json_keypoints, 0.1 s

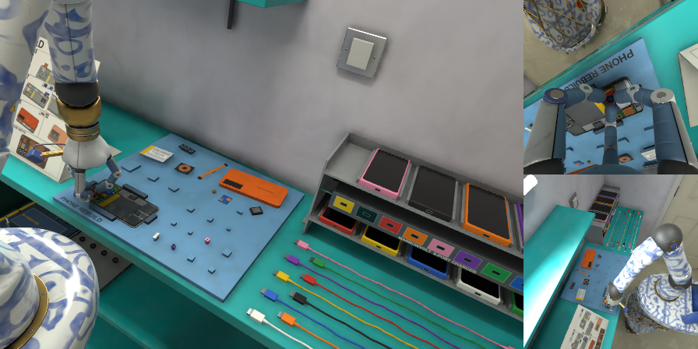R 368 159 833, 0 0 -100, 87 50 0, 14, tips 0 -17 133, 12 6 133, -13 7 133. Base. Camera -34 -390 1375, 76 30 -57, 47 -87 17
{"arm": {"points": [367.8, 159.2, 952.8, 353.0, 150.3, 832.8, 382.5, 167.3, 832.7], "thumb": [0.0, -16.6, 132.6], "index": [12.0, 6.5, 132.7], "middle": [-12.9, 7.4, 132.8]}, "base": [0.0, 0.0, 0.000]}

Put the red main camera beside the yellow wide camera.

{"arm": {"points": [368.0, 172.9, 950.2, 359.3, 168.6, 830.1, 376.7, 178.4, 830.2], "thumb": [0.0, -14.9, 131.4], "index": [10.9, 5.7, 132.2], "middle": [-10.6, 5.4, 130.8]}, "base": [-0.1, 0.1, 0.000]}
